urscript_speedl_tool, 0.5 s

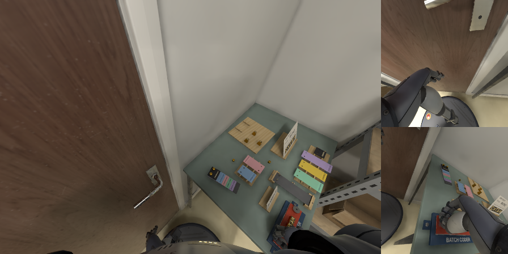R 334 652 9, -2 100 4, -39 -5 92, 0, tips 24 52 118, 23 59 125, 6 59 125, -10 42 57, -22 41 51. L -94 700 31, 29 91 31, 93 -18 -33, 96, tips 15 12 123, 21 -106 124, 4 -106 125, -13 -107 122, -28 -104 102. Base. Camera 695, 0 75 66, 100 0 0

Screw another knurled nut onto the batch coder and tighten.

speedl(in_tool([0.000, 0.000, 0.000, 0.00, 0.00, 0.00]), a=5) # right
rq_move(140) # right
set_thumb([-0.012, -0.061, 0.007]) # right
set_index([0.003, 0.027, 0.005]) # right
set_middle([0.000, 0.024, 0.006]) # right
set_ring([0.000, -0.002, 0.013]) # right
set_little([-0.001, -0.002, 0.009]) # right
speedl(in_tool([0.000, 0.000, 0.000, 0.00, 0.00, 0.00]), a=5) # left
rq_move(0) # left
set_thumb([0.000, 0.000, 0.000]) # left
set_index([0.000, 0.000, 0.000]) # left
set_middle([0.000, 0.000, 0.000]) # left
set_ring([0.000, 0.000, 0.000]) # left
set_little([0.000, 0.000, 0.000]) # left
set_base([0.000, 0.000, 0.000])
